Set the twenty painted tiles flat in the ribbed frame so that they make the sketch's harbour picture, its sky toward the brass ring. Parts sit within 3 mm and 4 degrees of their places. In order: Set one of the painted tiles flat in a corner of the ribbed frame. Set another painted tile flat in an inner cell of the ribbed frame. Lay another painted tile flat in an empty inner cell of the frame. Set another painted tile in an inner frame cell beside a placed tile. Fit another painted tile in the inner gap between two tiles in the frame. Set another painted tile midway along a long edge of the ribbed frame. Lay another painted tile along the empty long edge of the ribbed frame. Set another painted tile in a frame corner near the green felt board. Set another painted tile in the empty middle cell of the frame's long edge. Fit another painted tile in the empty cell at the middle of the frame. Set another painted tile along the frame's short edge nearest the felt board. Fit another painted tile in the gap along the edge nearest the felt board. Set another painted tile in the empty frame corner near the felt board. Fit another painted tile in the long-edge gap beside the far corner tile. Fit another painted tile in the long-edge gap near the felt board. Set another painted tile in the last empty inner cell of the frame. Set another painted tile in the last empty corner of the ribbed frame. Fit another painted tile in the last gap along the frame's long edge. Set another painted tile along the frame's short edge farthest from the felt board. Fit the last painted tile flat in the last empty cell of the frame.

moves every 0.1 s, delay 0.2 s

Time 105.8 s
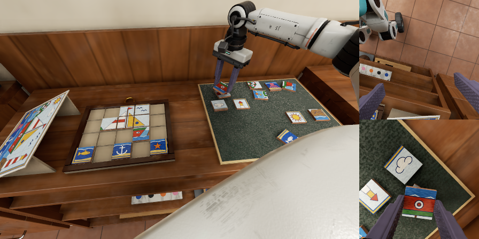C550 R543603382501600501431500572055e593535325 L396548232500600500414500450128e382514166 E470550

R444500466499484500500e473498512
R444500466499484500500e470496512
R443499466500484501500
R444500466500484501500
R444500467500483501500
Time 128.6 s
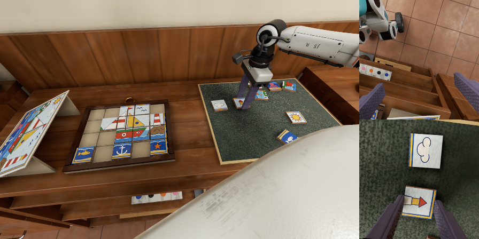C550 R564610367500600500493500600055e612536310 L396548232500600500414500450128e382514166 E470550

R464488498499499500500e485497517
R451494496e477497522
R443497495500499500500
R440500494
R439500495500499501500
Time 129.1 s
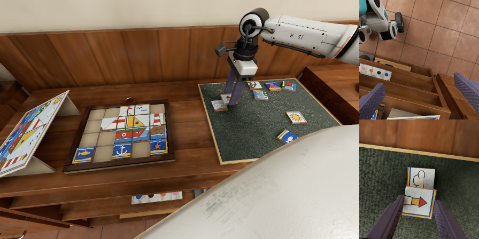C550 R547604366500600499492501600055e605535316 L396548232500600500414500450128e382514166 E470550

R438500495500498501500
R438500494
R439500494501499500500e454498518
R439501495
R439502495501499501500
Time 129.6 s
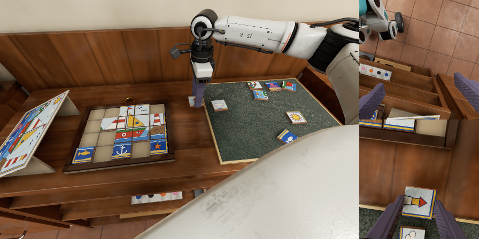C550 R513604363500600499489501599055e583536330 L396548232500600500414500450128e382514166 E470550

R441505495500498501500
R449506496
R459505496
R474503498
R487502499
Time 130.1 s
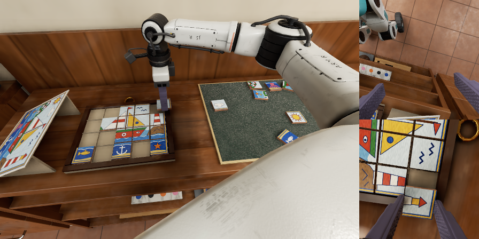C550 R485605360501600499487501599055e555537335 L396547232500600500414500450128e382514166 E470550

R496501500
hold
hold
R501502500
R501505500
R501506500
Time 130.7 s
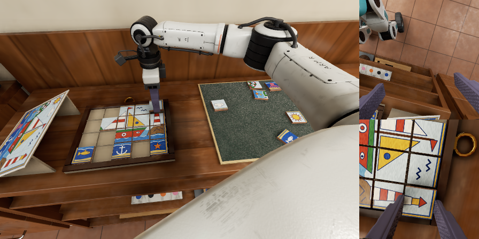C550 R477606360500600500487500599055e548537335 L396547232500600500414500450128e382514166 E470550

R501506500
R500504500
R500502500500500500510
R500500500500500500508
hold
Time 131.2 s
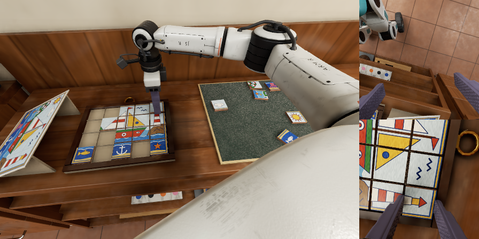C550 R477609360500600500487500599055e548539335 L396547232500600500414500450128e382514166 E470550

hold
hold
R500497500
R502494501
R510489503
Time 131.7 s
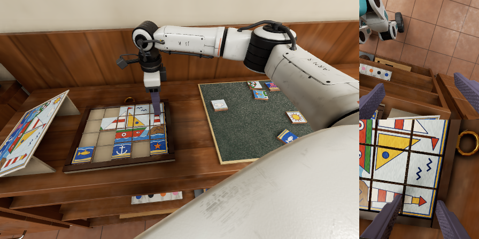C550 R477609360500600500487500599063e548539335 L396547232500600500414500450128e382514166 E470550

R520486505500500499500
R535486509
R548489513500500499500
R556494516500499498500
R559498517
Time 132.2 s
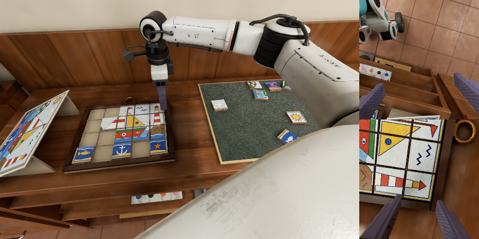C550 R484604361500600500487500599063e556536335 L396547232500600500414500450128e382514166 E470550

R560500517500500498500
R561500516500500498500
R560500516500500498500
R560500517500500498500e533497487
R560500517500500498500e530496486
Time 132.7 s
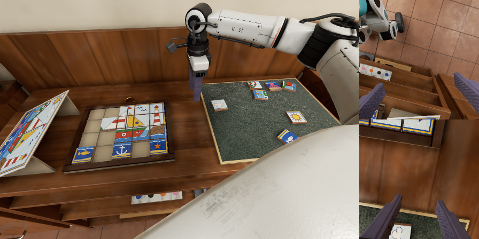C550 R518602371503600500486500599063e580535331 L396547232500600500414500450128e382514166 E470550

R560500517501500498500e528497486
R561500517501500498500
R561500518500500498500
R560500517500500497500
R560500517
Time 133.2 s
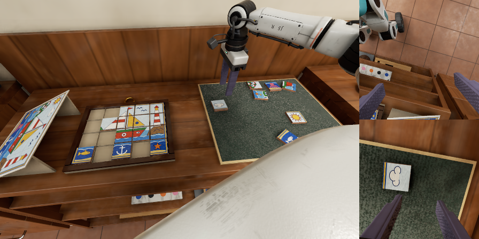C550 R548602379506600501486500599063e596534323 L396548232500600500414500450128e382514166 E470550

R560501517501500498500
R560502517501500498500
R560505517500500497500
R558508516
R550510514501499498500
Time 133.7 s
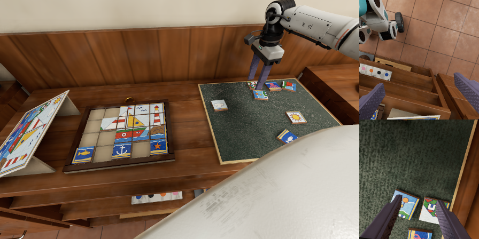C550 R581602389509600501486500599063e603535318 L396548232500600500414500450128e382514166 E470550

R540509512
R525506508501500498500
R512503504
R504501502
hold
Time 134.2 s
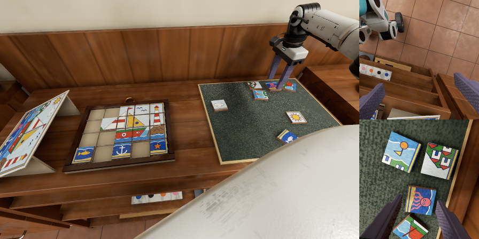C550 R608606396511599501486500599063e600536320 L396548232500600500414500450128e382514166 E470550

hold
R499504501
R498508501
R498510500500501500500
R499509500
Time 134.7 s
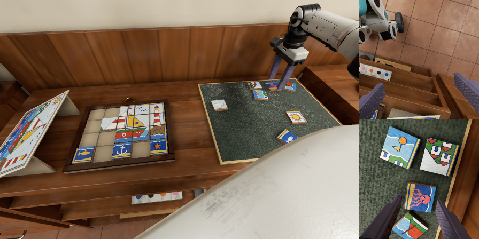C550 R610607397512599502486500599063e600537321 L396548232500600500414500450128e382514166 E470550

R500506501
R500503500500500500460
R499501500500500500460
R500500500500500500460
R500500500500500500460
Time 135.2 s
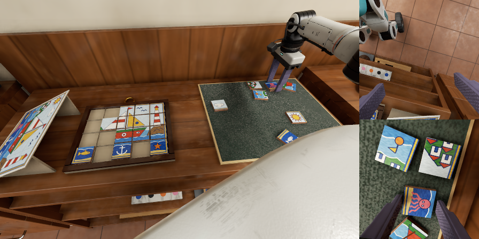C550 R610611397512599502487500599063e599538321 L396548232500600500414500450128e382514166 E470550

R500499500500500500490
R500497500500500500490
R500493500500500500490
R497488498
R492484496
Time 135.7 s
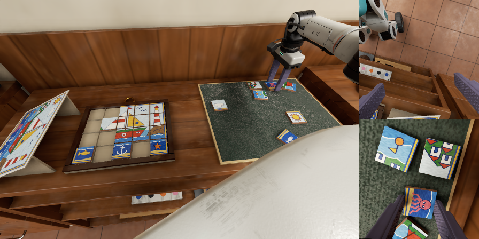C550 R609611397512599502487500599055e599538321 L396548232500600500414500450128e382514166 E470550

R480484490
R467488483
R455493477e515495488
R447497473e511496491
R442500470499500501500e506499495
